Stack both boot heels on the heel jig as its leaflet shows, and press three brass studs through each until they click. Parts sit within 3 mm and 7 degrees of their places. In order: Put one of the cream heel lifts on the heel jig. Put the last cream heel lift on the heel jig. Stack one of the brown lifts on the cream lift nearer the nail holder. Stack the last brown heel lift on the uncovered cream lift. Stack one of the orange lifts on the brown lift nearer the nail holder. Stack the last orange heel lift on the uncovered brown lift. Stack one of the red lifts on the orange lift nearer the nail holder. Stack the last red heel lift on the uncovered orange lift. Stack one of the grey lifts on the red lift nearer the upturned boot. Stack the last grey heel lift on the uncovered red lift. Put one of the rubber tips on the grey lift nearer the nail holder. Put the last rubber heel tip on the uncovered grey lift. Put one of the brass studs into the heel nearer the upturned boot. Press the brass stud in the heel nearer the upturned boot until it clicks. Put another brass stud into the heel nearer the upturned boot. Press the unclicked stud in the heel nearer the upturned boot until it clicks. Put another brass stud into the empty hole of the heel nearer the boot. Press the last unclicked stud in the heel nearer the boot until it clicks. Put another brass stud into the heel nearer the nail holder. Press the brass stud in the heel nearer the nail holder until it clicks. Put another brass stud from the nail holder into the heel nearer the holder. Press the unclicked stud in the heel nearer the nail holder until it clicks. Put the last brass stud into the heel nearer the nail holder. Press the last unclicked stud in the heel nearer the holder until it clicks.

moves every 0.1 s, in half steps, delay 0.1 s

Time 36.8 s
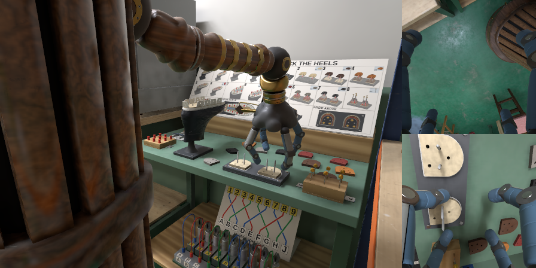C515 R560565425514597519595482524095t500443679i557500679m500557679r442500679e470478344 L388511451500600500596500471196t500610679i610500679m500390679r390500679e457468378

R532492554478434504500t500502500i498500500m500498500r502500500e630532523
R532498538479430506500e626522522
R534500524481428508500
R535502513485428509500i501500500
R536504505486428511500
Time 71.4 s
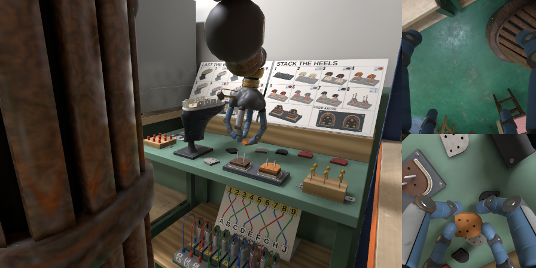C515 R539561459489599498550507586048t500473677i529500677m506540680r460494680e516484361 L389511451500600500596500471196t500610679i610500679m500390679r390500679e457468378

R471480434501566504500
R473482432501566504500
R474484431499564506500
R478488436499560506500
R481496443499552506500
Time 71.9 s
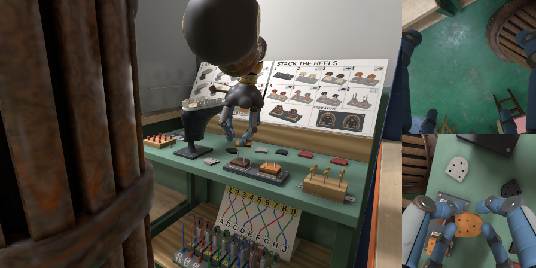C515 R532556441487599507591509541048t500473677i529500677m506540680r460494680e509485337 L389511451500600500596500471196t500610679i610500679m500390679r390500679e457468378

R489506463498534504500
R495510484500516503500
R498508494
hold
hold
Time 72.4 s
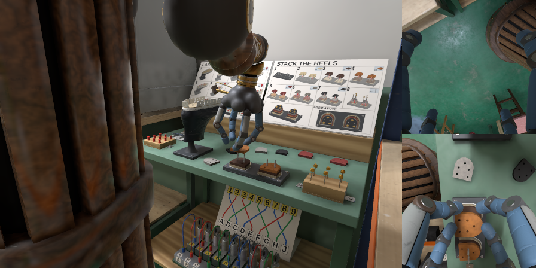C515 R529557433487599510598512514048t500473677i529500677m506540680r460494680e504484328 L389511452500600500596500471196t500610679i610500679m500390679r390500679e457468378

hold
hold
R500500497
R502502496500498503500
R500504497
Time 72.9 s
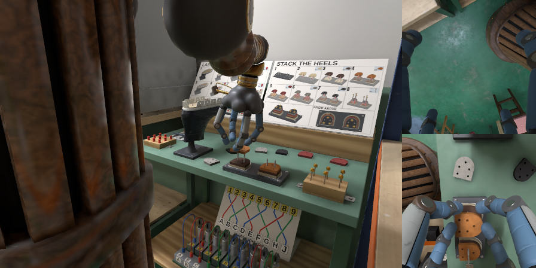C515 R530557433486599510598512514048t500473677i529500677m506540680r460494680e504484327 L389511451500600500596500471196t500610679i610500679m500390679r390500679e457468378

R502506499
R499508498
R499510498
R499514498
R499516498
